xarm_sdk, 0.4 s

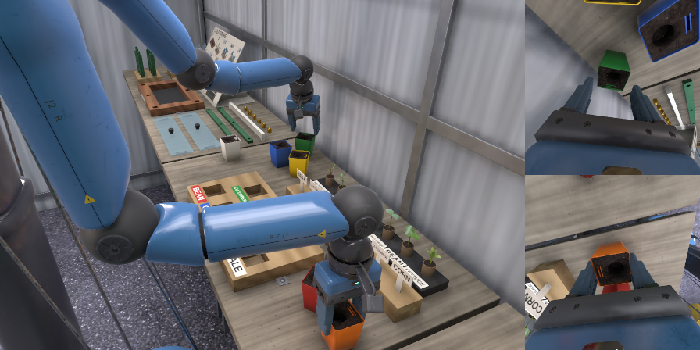R 449 -245 909, 0 0 -100, -99 -13 0, 56. L 618 450 950, 20 27 -94, -81 59 0, 67. Base. Camera 218 -656 1457, 20 84 -50, 97 -23 -1
right.set_servo_cartesian([448.6, -245.1, 908.5, 179.9, -0.1, -82.5])
right.set_gripper_position(503)
left.set_servo_cartesian([618.3, 450.2, 950.4, -180.0, 19.8, -126.3])
left.set_gripper_position(606)
base.move(0.0, 0.0, 0.0)

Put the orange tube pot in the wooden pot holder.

right.set_servo_cartesian([448.6, -244.9, 923.2, 180.0, -0.1, -82.5])
right.set_gripper_position(475)
left.set_servo_cartesian([618.2, 450.2, 950.5, -179.9, 19.8, -126.3])
base.move(-0.2, 0.0, 0.0)
